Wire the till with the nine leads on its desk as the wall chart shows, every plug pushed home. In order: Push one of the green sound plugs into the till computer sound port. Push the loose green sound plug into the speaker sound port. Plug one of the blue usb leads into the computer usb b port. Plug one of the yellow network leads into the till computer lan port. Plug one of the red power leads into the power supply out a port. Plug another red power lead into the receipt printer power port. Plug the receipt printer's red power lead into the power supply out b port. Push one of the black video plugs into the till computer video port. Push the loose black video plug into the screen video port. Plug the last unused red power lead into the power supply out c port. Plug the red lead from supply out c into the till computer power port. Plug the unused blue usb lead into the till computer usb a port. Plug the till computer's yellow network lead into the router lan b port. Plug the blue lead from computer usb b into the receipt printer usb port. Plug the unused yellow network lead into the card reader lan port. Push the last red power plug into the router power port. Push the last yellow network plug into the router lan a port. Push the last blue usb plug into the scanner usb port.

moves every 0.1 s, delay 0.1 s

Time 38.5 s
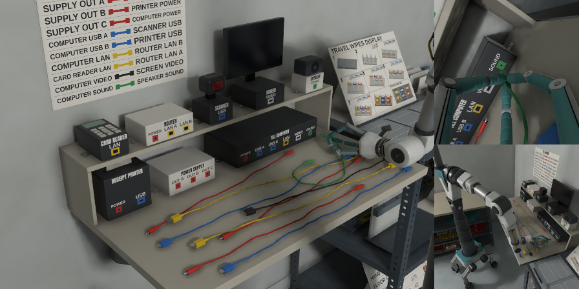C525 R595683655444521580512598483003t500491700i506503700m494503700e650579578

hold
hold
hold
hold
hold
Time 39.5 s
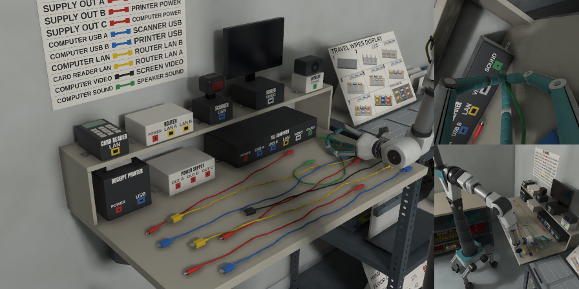C525 R594684656444521580512598482003t500491700i506503700m494503700e649581578

hold
hold
hold
hold
hold
hold
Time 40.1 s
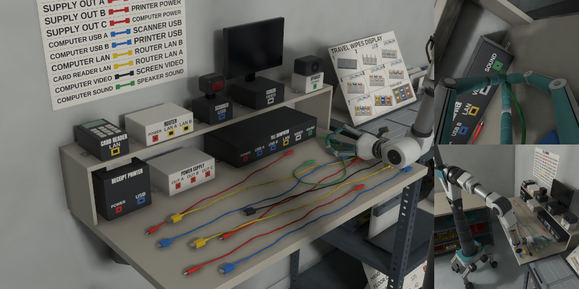C525 R594684656444521580512598482003t500491700i506503700m494503700e649581578

hold
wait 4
R497496505501498500500
R494494511502496501500
R492494513502496501500
R492497509
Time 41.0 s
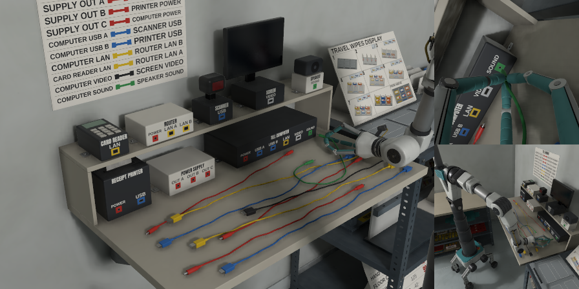C525 R593683658442520579512598484003t500491700i506503700m494503700e649581578

R495498504
hold
hold
R500498499
hold
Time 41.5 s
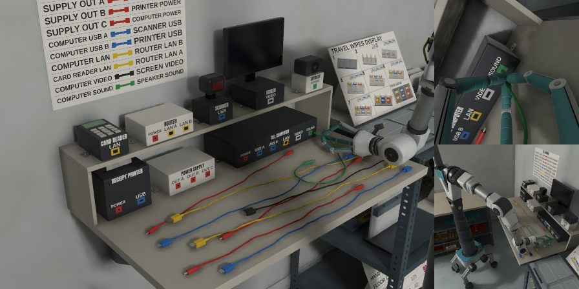C525 R591683660441519578512598484003t500491700i506503700m494503700e648583578

hold
hold
R499499499
R498500500
R496501500
